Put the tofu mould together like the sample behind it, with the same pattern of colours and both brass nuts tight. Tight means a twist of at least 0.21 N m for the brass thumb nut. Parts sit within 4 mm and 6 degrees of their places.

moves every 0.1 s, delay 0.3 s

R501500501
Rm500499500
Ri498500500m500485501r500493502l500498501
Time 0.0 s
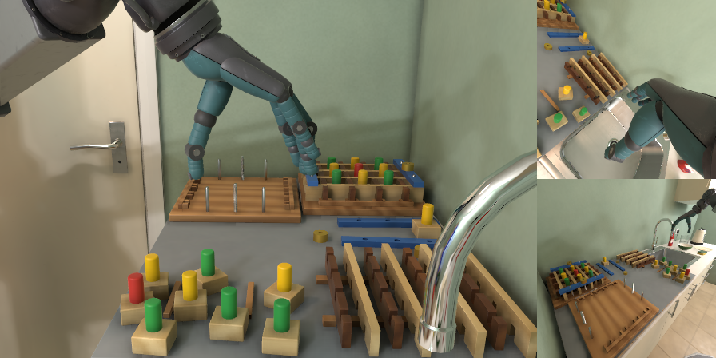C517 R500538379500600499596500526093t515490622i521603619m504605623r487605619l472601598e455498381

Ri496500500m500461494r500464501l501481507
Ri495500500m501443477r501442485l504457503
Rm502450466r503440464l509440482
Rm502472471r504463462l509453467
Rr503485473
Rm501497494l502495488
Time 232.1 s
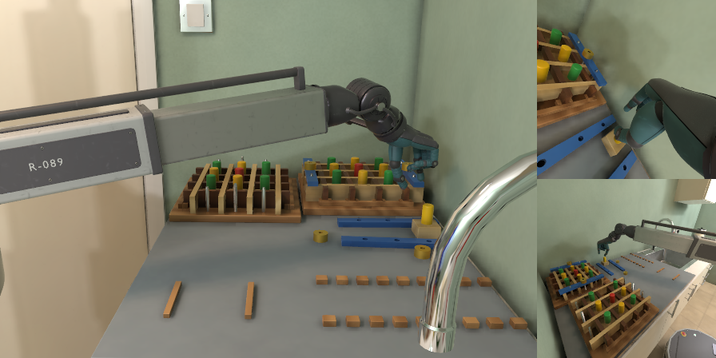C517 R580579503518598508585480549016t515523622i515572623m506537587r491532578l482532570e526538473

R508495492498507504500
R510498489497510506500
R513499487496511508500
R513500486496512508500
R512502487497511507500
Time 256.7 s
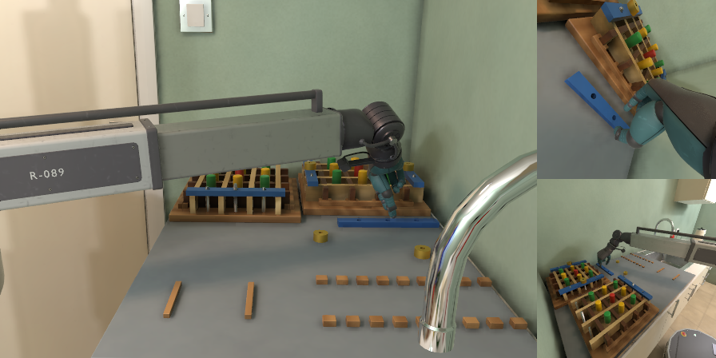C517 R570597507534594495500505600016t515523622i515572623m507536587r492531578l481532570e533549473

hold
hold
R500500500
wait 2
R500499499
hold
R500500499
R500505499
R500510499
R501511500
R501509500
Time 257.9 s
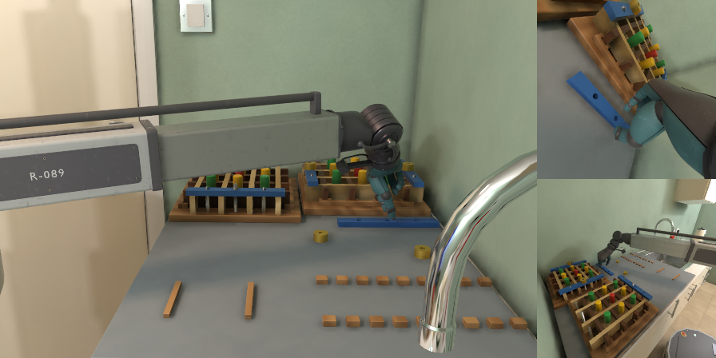C517 R570598507535594495500505600016t515523622i515572623m507536587r492531578l481532570e533549473

R500507499
R500505499
hold
hold
hold
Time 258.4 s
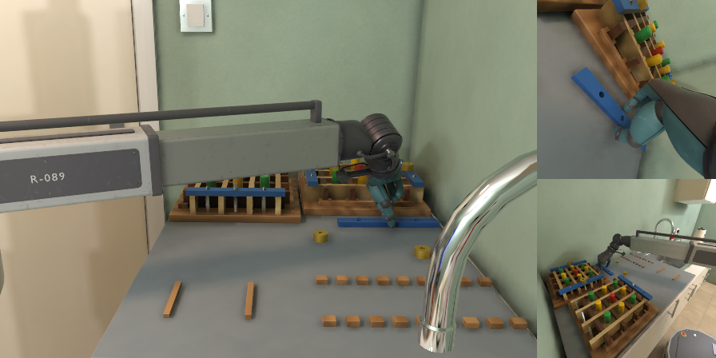C517 R570603507535594495499505600016t515523622i515572623m507536587r492531578l481532570e533553473

hold
Rt500504500
Rt500507500i500496500
Rt500510500i500493500
Rt500511500i500492500
Rt500504500i501491499
Rt501502499i501499500l501500500
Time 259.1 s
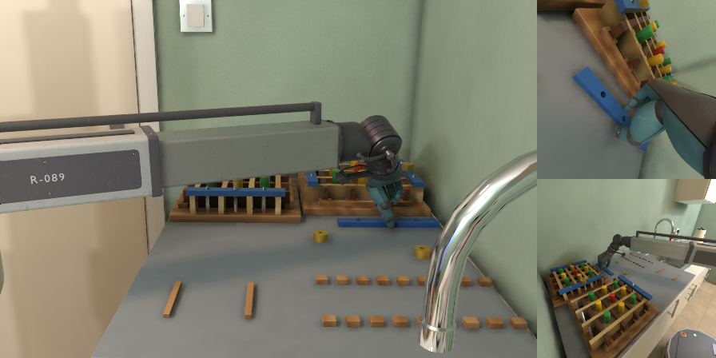C517 R570603507535594495499505600013t515526622i515571623m507536587r492531578l481532570e533554473

Rt501508497i501493499m500499498r500499498l501500498
Rt502514494i502488497m500498496r500499496l502499496
Rt502515494i502486497m500498496r500499496
R500499499t502515495i502484497m500498496r500499496l502499496
Rm500498496r500499496l501499496
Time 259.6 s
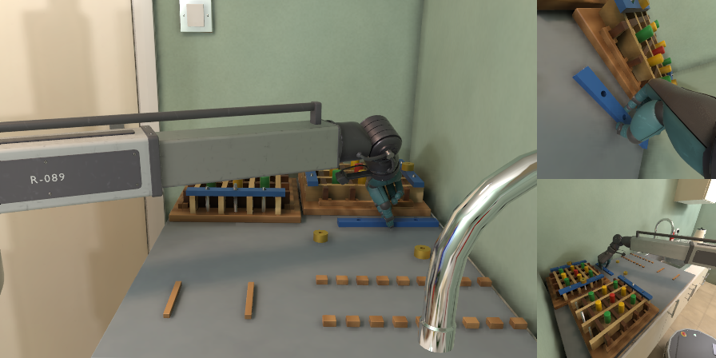C517 R570603507535594495500505600005t515531622i515567623m507536586r492531577l482532570e533554473

Rt501514495m500499496r500499496l501499496
Ri502486497m500499496r500499496l501500496
Rm500499496r500499496l501500497
Rm500499496r500499496l501500497
Rt502516494m500499496r500499496
hold
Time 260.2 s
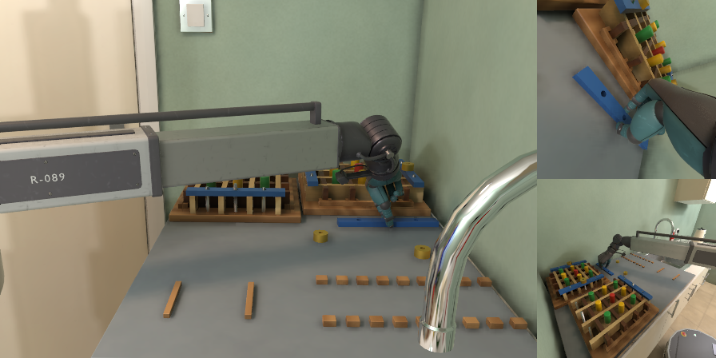C517 R570603507535594495499505600003t515532622i515565623m507533578r492529570l483530562e532554473

R501497499m500500497r499500497l500501499
R501494499
R499485500
R497473502m500501498r500501497
R490464508
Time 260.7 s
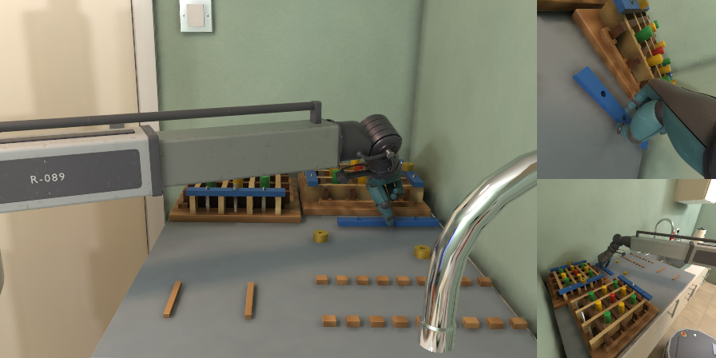C517 R570603507535594495499505600002t515532622i516565623m507532573r492528566l484530558e533553473

R481461516
R472465523
R466471527
R462479531501500500500
R460485532
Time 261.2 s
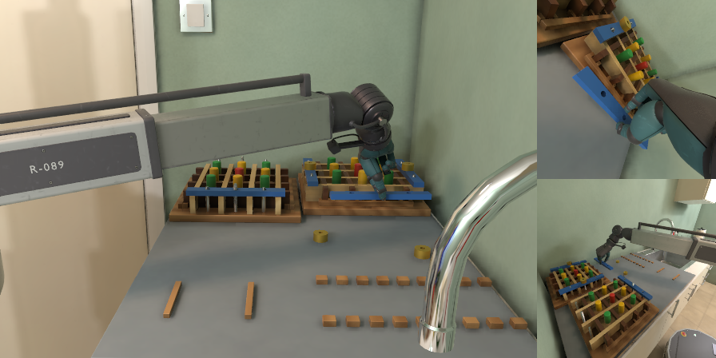C517 R564587512535594495500505600003t515532622i516565623m507533571r492529564l483531557e529541476

R460490533
R460492533
R460495534
R459497534501500501500
R458499534
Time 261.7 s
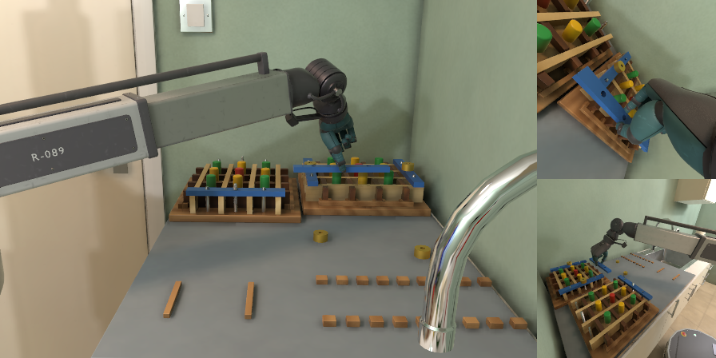C517 R544578529535594496500505600003t515532622i516565623m507533571r492529564l483531557e510533489

R459499533
R459499533501500500500
R459500533
R459500534
R460500534501499501500
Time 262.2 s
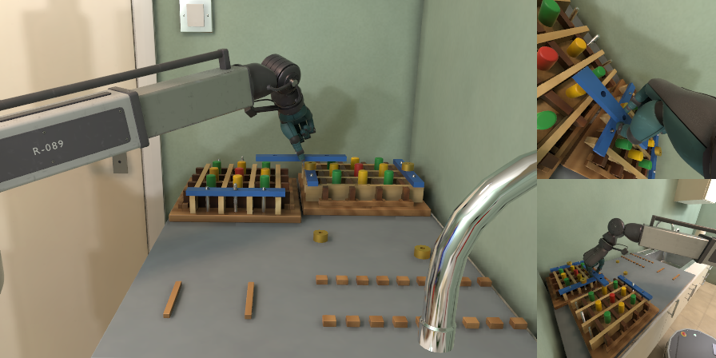C517 R523577547535594496500504600003t515532622i516565623m507533571r492529564l483531557e491532504

R460499533
R459499533501500500500
R462500531
R468501527501500500500
R477503519
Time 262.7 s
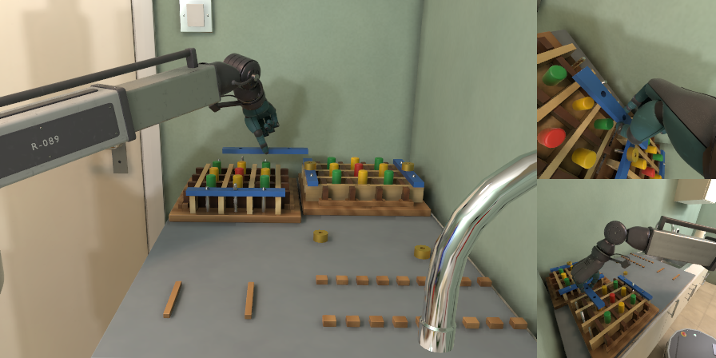C517 R501577565535594497500503600003t515532622i516565623m507533571r492529564l483531557e473532519

R487507510
R495507504
Rt503516495m500500499l501500500
hold
hold
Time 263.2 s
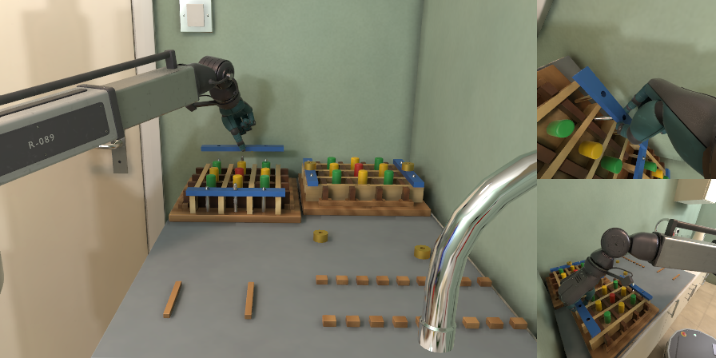C517 R488579576535594498500502600003t515532622i516565623m507533571r492529564l483531557e460533529

hold
hold
R502500499
hold
hold
hold
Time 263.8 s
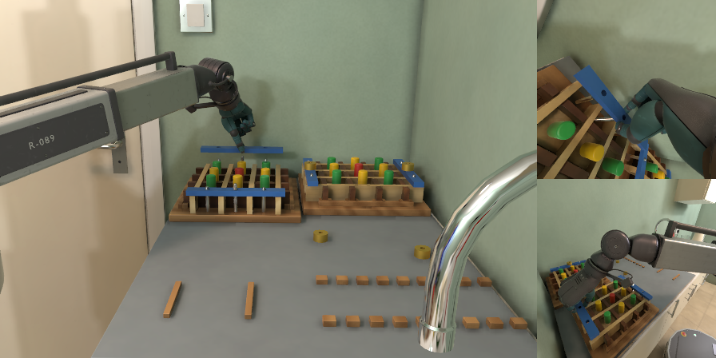C517 R488579576535594498500502600003t516532622i516565623m507533570r492529564l483531556e459534529

R501501499
R501503498
R502505498499500500500
R502505499
R501505499499500500500
R501505499
R501506499
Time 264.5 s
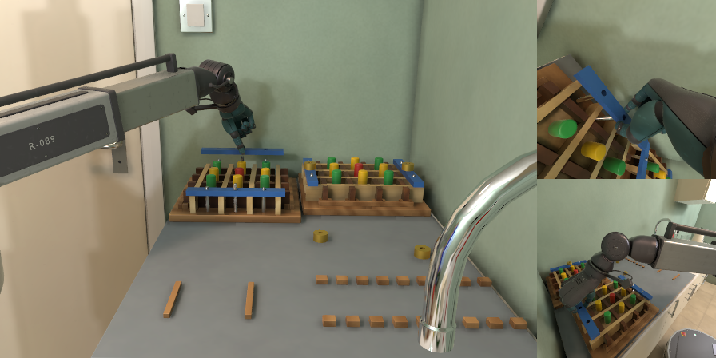C517 R488581576535594498500503600003t516532622i516565623m507533570r492529564l483531556e460535529

R501506499
R501506499
R501505499
R501505499
R501506499
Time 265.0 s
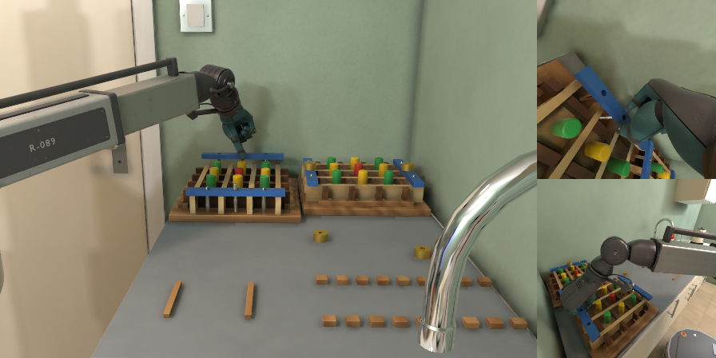C517 R489584576535594497500504600003t516532622i516565623m507533570r492529564l483531556e460538529

R501506500
R501505500
R501505499
R501504499
R501502499t501516494
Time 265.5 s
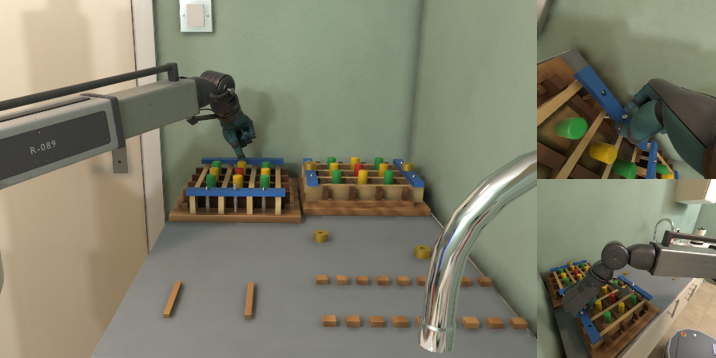C517 R489587576535594497500504600003t516532622i516565623m507533570r492529564l483531556e460540529

hold
hold
Rt501509497i501493498r500500499
R501500499t500501500i500499500r500500499l500500501
R501499499t500499500i501500500r499500500l499500500
R501497500i500500501r499500500l501500500
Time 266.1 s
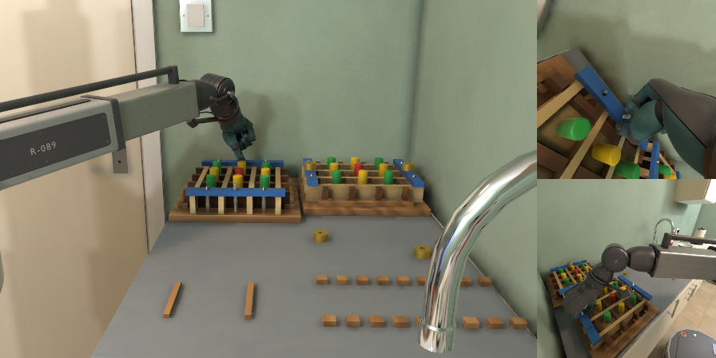C517 R489589576535594497500504600003t516532622i516565623m507533570r492529564l483531556e460542529

R501491500t500499500r500501500l501500500
R502483498t500499500i499500500r501500500
R506475489500502501500t500496500i499504500
R512472478500505502500t500492500i500507500m500501507r500500505l500501504
R519481465501509504500t500491500i500508500m500501506r499501507l500499507
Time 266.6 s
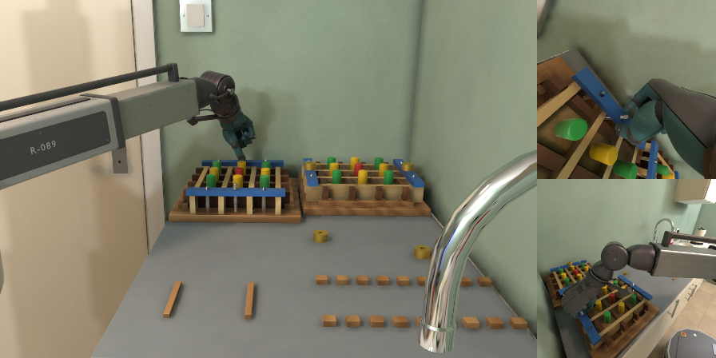C517 R489586576535594497500504600005t516530622i516567623m507533570r492529564l483531556e460541530

R524492456501512505500i500504500m500502508l499500510
R526498451501513506500m500500508l499500505
R526499450501513506500m500500507r499501503l500501503
R527500450501513505500m499501505r499501503l500501502
R527500450502513505500m499501503r500501503l500501502
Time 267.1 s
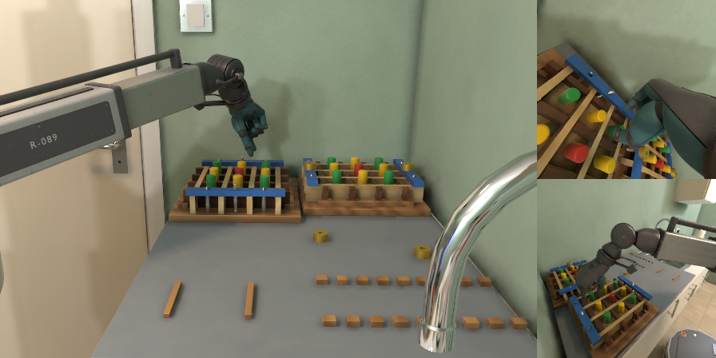C517 R496577560529596493513503599019t515521622i515575623m507534578r492530572l482531564e464532519

R527500450502513505500m500501503r500501503l500501502
R526500450502513505500m500501502l500501502
R526500451502513505500r500500502l500501504
R526501451502513505500m500501501
R526503450502513504500l501500501
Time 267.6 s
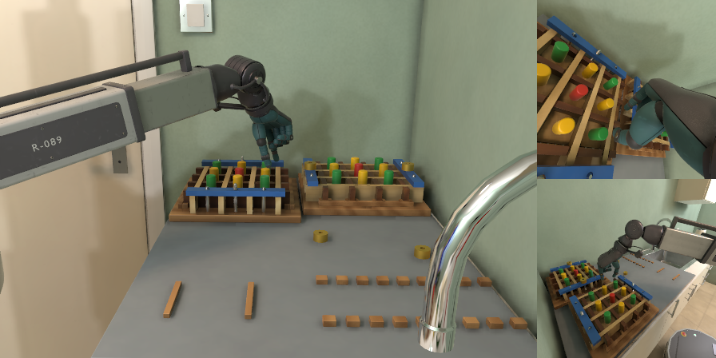C517 R509577534517598492536501593020t515520622i515575623m506535585r491531576l482532567e474532497

R526505450503513504500l501500501
R526508451503513504500
R526511451503512504500l500500501
R525518453503512504500
R522524458503511503500
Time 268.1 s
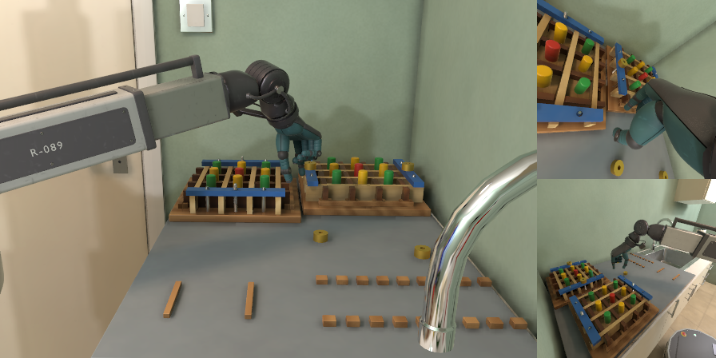C517 R522579509507600495556500583021t515520622i515575623m506536587r491531578l482532570e483533476

R516530469502508502500
R510530480501505501500
R505525490
R502517496
R501508499
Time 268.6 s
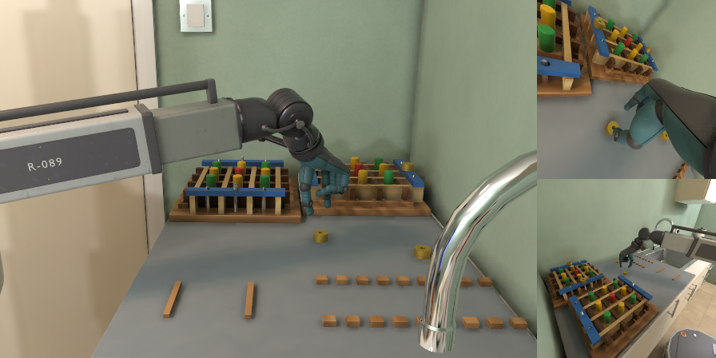C517 R531591488501600500570500571021t515520622i515575623m506536587r491531578l482532570e490542458

hold
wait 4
R500500500
hold
hold
hold
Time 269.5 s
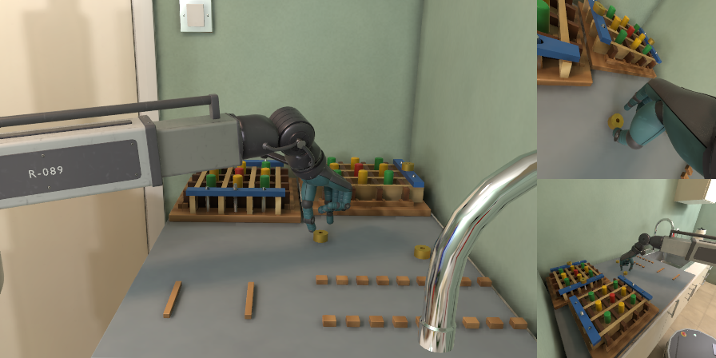C517 R532597487501600499571500570021t515520622i515575623m506536587r491531578l482532570e491548457

R501506499500501500500
R501511499
R501512499
R501510499
R501508499
R501506500
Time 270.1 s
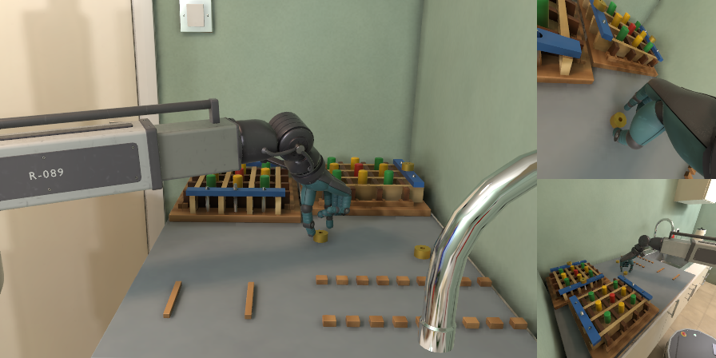C517 R532600487501600499572500570021t515520622i515575623m506536587r491531578l482532570e491550457

R501503500
hold
hold
Rt500503500i500495500
Rt500506500i500492500
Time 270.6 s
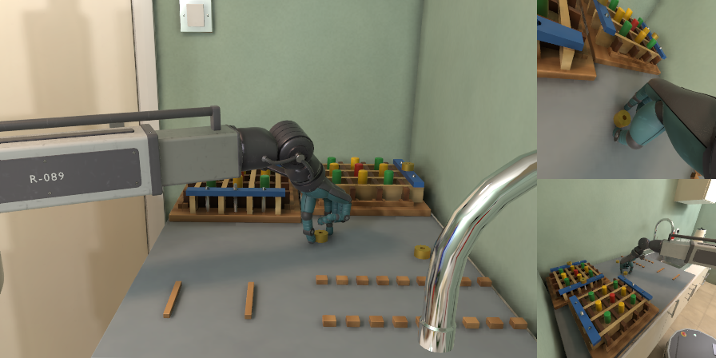C517 R532603487501600499572500570021t515520622i515575623m506536587r491531578l482532570e491553457

Rt499509499i500490499
Rt499510500i501490499
Rt500506500i500499500
Rt501504498i501495499m500500499r500500499l501500500
Rt501507497i501490498m500499496r500499496l501499497
Rt501510496i502485497m500498496l502499496
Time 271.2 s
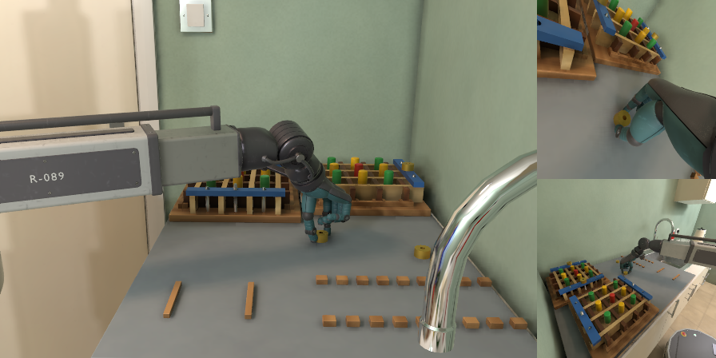C517 R532603487501600499572500570010t515526623i515567623m506536587r491531578l482532570e491553457

Ri502488498m500498496r500499496
Rm500498496r500499496l502500496
R500499499m500498496r500499496l501499496
R500496499m500499496r500499496l501499496
R501490500m500499496r500499496l501499496
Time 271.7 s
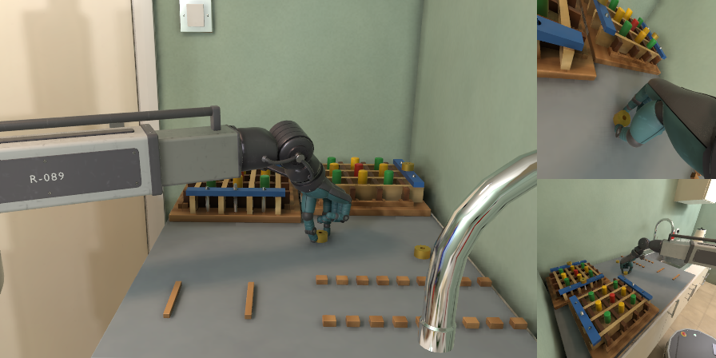C517 R532603487501600499572500570008t515527622i516566623m507534582r492530574l483531566e491553457

R500477502t501511497m500499496r500499496l501500497
R498466505m500499496r500499496l501500498
R492459515m500499496r500499496l500501498
R487458526
R482464536m500500497r500500496l500501499
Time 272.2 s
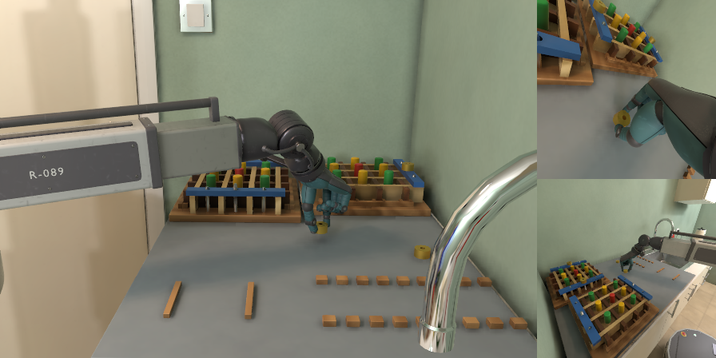C517 R532596487501600499572500570008t516526622i516565623m507532576r492529569l484530560e491549457

R479472543
R477481547
R477486549m500501498r500501498l501500500
R476491549
R476493550
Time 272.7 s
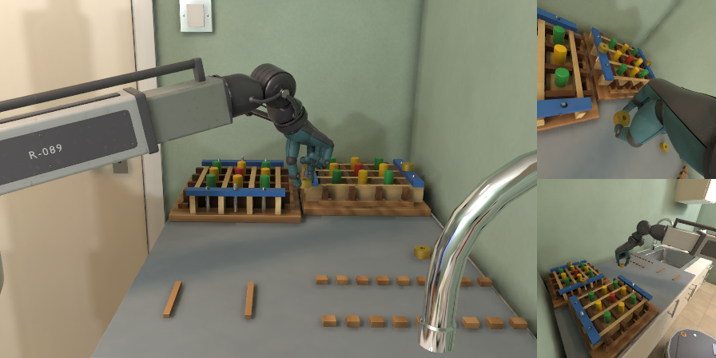C517 R525579502501600499572500570007t516526622i516565623m507532571r492528565l483531557e485534469

R475496550
R475498550
R475500549
R476500549
R476500549
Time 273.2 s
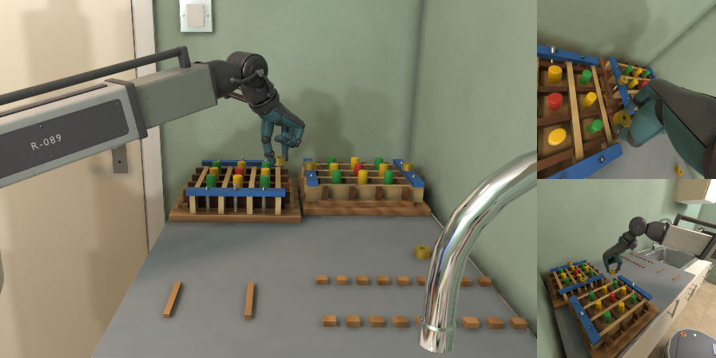C517 R511574531501600499572500570008t516526622i516565623m507533570r492529564l483531557e474529492

R476499550
R475499550
R476500549
R479501543
R483501535
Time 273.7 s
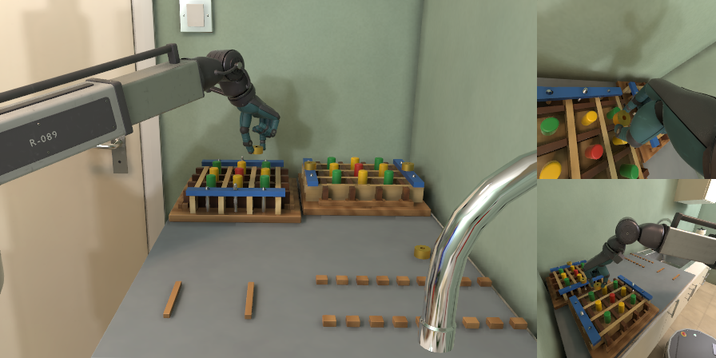C517 R498574558501600499572500570008t516526622i516565623m507533570r492529564l483531557e464529515

R489504522
R495507510
R499505502
hold
hold
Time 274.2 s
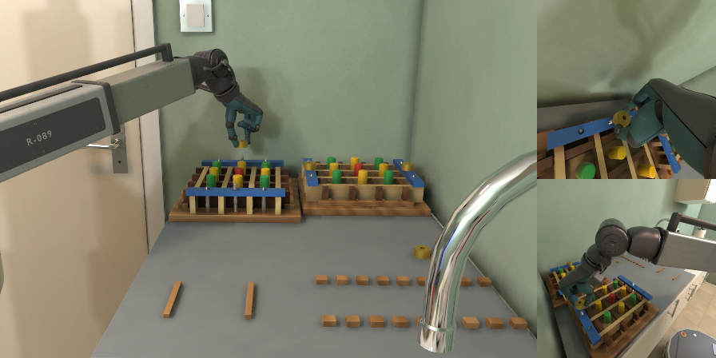C517 R489576576501600499572500570008t516526622i516565623m507533570r492529564l483531557e457530533

hold
hold
hold
R502499499
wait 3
R501501499
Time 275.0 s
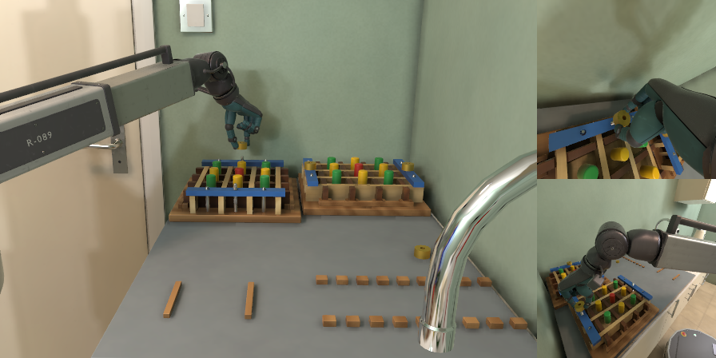C517 R488577576501600499572500570008t516526622i516565623m507533570r492529564l483531557e456531534

R501503499
R502505499
R502505499
R502506499
R502506499501500500500
R502506499
R501505499
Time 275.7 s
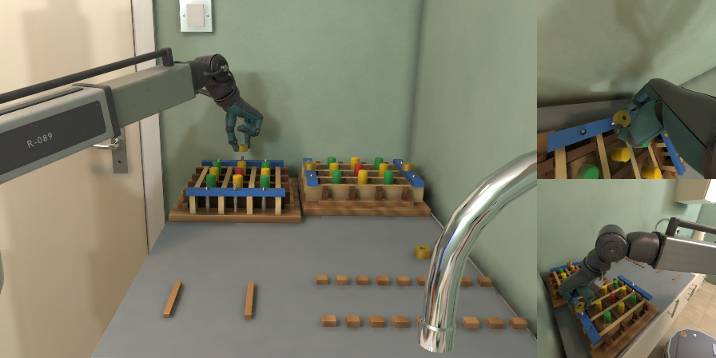C517 R489578576501600499572499570008t516526622i516565623m507533570r492529564l483531557e457532534

R501505499t502511497i501489498
R501505499
R501505499
R501505499
R501504499
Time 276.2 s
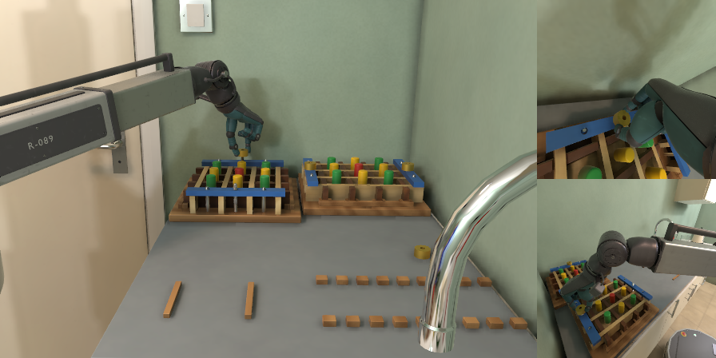C517 R489582576501600500572499570008t516526622i516565623m507533570r492529564l483531557e457535533

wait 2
Rt499509498i501492499
Rt500503499i501497499r500500499
R506499494t500499500i500501500r500500501
R512499490r499500500
R517499496500500501500t500499500r500500499
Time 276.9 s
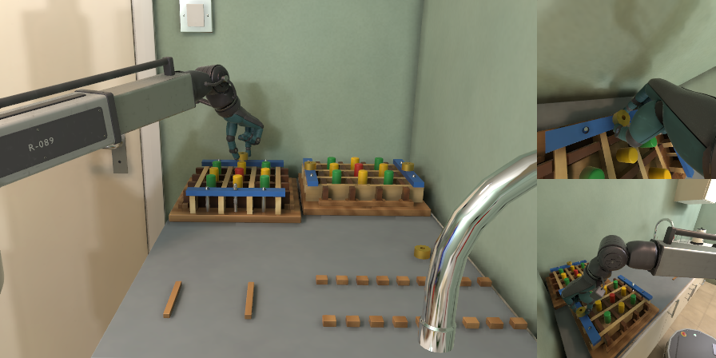C517 R489584576501600500572499570008t517526622i515565623m507533570r493529564l483531557e457537533

R515500507t500498500i500502500m500500502r500500501l500500501
R502500511t499495500i500507500m500500506r500500503l499500505
R487500511t499497500m500500506
R482500516m500500505r499500503l500501504
R484500519t505502500m500501503r499500503
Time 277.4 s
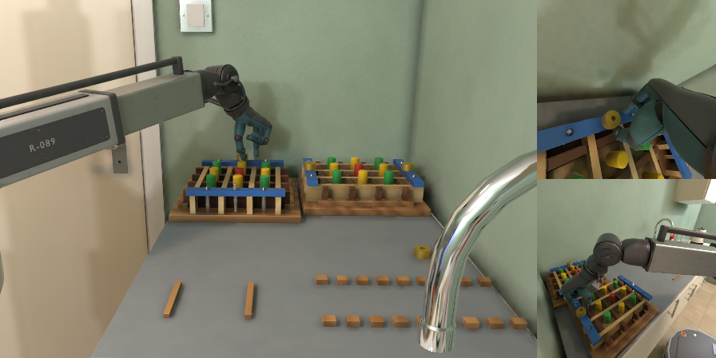C517 R494584575500600500572500570011t517523622i516566623m507533570r493529565l483531557e462537533

R480500502t507506499m500501503r500501503l500500502
R476500480t505507499r500501502
R490499475500500500500t501503500m500501503r500501503l500500502
R511499483t498502500m500502506r499501505l500501506
R520500483
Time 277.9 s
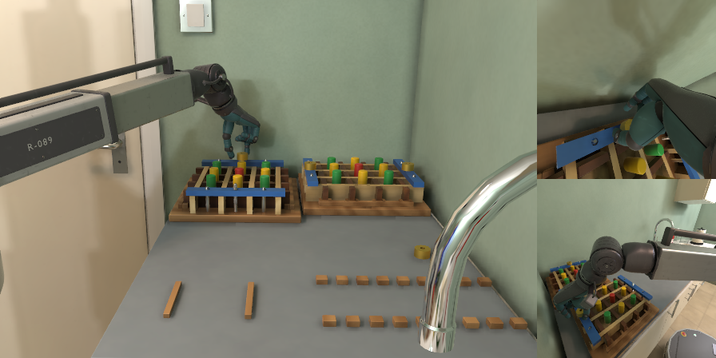C517 R487584581501600500572500570019t516519622i516573623m507533578r492529571l482531562e455537538

R518500479i498494500l500501502
R522500496i498491500l500500502
R526499518i499491500
R512500524i500498500m499501501l500500502
R491500516i501501500m499501502r500501501l500501502
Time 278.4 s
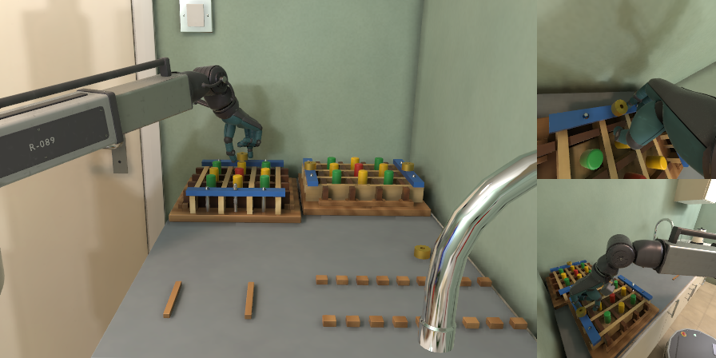C517 R488584571501600500571499570020t515522622i515578623m507535584r491531577l482532568e456537528

R483500516i500502500
R484500518t507503501m500500501
R479501502t509508500
R476501481t506511499
R491499476t501504500
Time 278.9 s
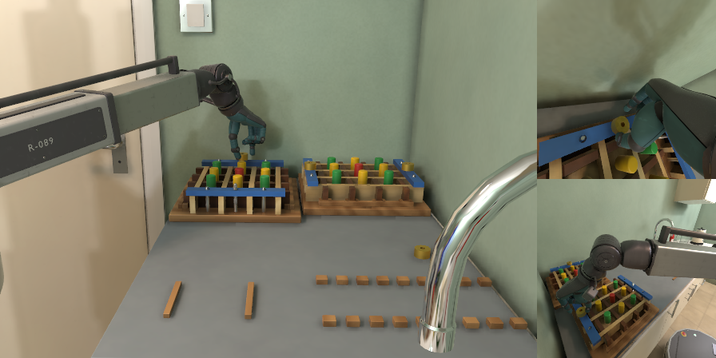C517 R490584580501600499571500570025t510514622i515572623m506536586r491532578l482532570e459537536

R511499482t498500500
R519500482
R518500479
R522499496i499490500
R526499518i500491499
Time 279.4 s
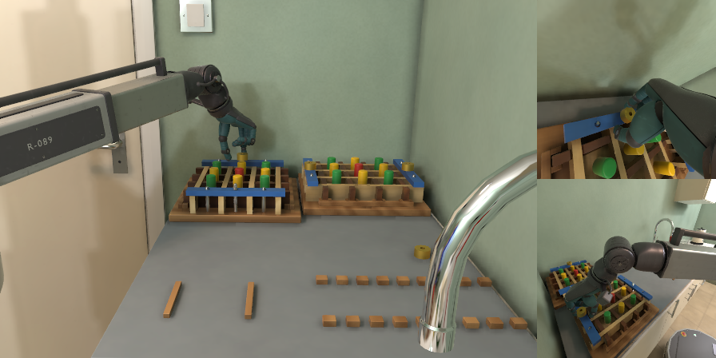C517 R485584575501600500571499570019t516524622i516579623m506536586r491532578l482532570e453537532

R512500523i500498500
R491500516i500501500m500500501
R483500516i500502500
R484500518t507502500i500501500
R479501502t510507500
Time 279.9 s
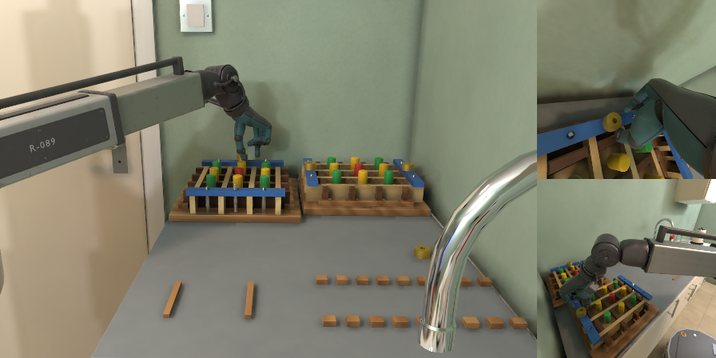C517 R494584577501600499571500570017t510522622i515571623m506536586r491532578l482532570e462537534

R475500481t508511499
R490499476t502504499
R512499482t498500500
R520500482
R518500479
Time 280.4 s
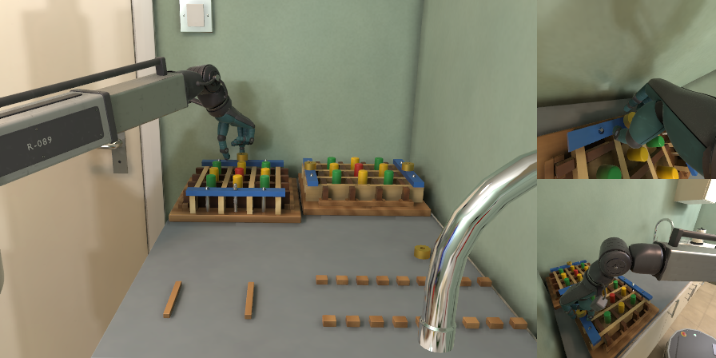C517 R482584577501600500571499570016t518523622i515572623m506536587r491532578l482532570e452537535

R522500496i499491499
R526500518i500491499
R512500523i500498500
R491500516
R483499515i500502501
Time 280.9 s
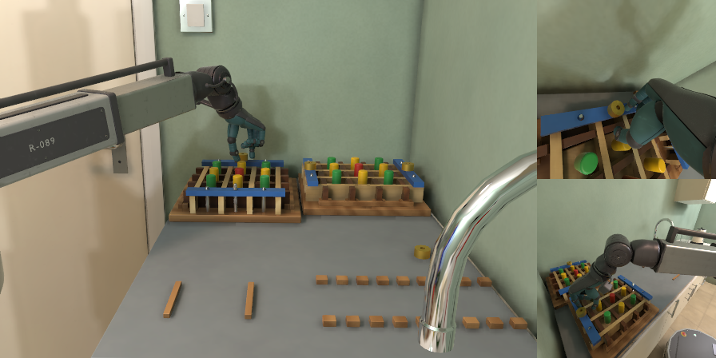C517 R492584572501600500571500570017t515523622i515572623m506536587r491532578l482532570e458537529

R484500518t507503500
R480500502t509508499
R476500481t507511499
R490499476t501504500
R511500483t499500500
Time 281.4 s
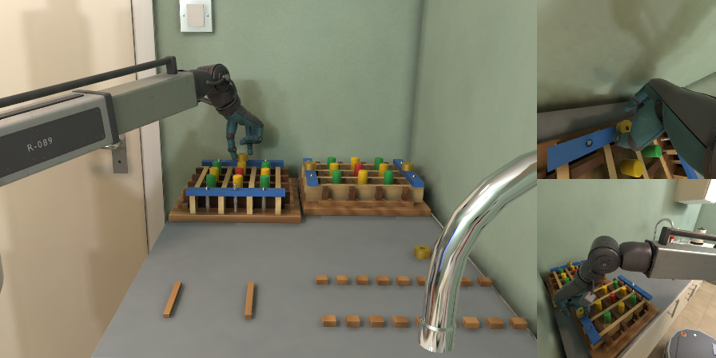C517 R489584581501600500571500570025t511515623i515572623m506536587r491532578l482532570e457537538

R520500482t498498500
R518500478i498496499
R522500495i499492499
R526500518i500491499
R512500523i500498500
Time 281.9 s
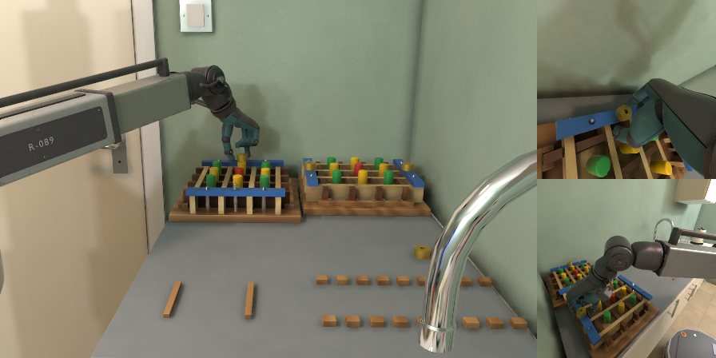C517 R487584572501600500571499570020t516523622i515579623m506536587r491532578l482532570e455537530

R491500516i500501500
R483499516
R485500520
R488500508t509508500
R490500492t507511499
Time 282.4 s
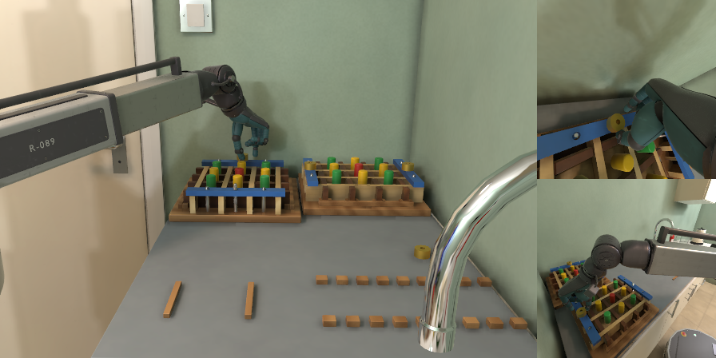C517 R492584578501600499571500570021t509518622i515571623m506536587r491532578l482532570e460537535

R493500488t502505499
Rt499501500
Rt498499500
hold
R500499498t499499500
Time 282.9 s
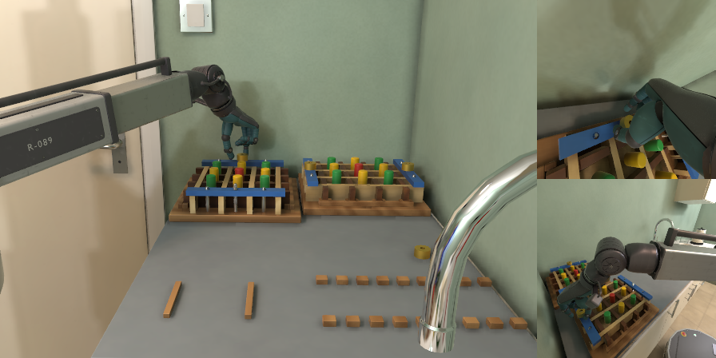C517 R486584579501600500572499570015t517524622i515572622m506536587r491532578l482532570e455538536

R492500493
R487500488
R499500487
R515500488
R520500483i499500500
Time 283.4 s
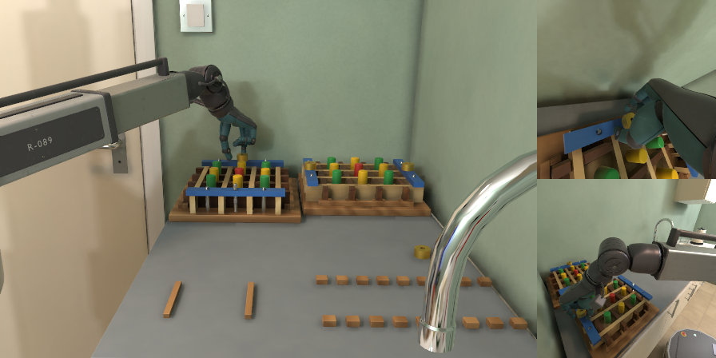C517 R484585578501600500571500570016t515523622i515572622m506536587r491532578l482532570e453538535

R518500478i498497500
R522499495i499492500
R526499518i500492500
R512501523i500498500
R492501516i500501500
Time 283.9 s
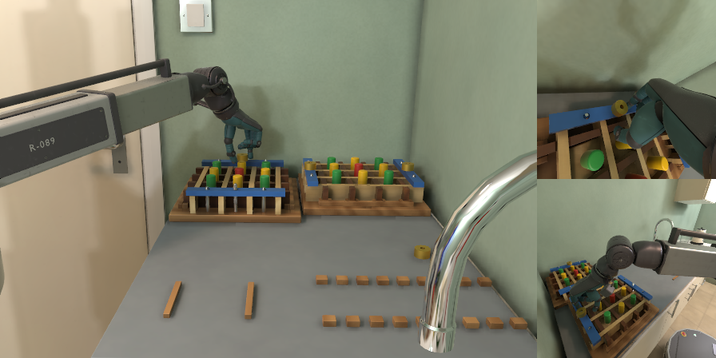C517 R488585571501600500571499570020t515523622i515578623m506536587r491532578l482532570e456538528

R483500515
R484500519t507503500
R479500503t510508500
R476500481t508511499
R490499475t502504499
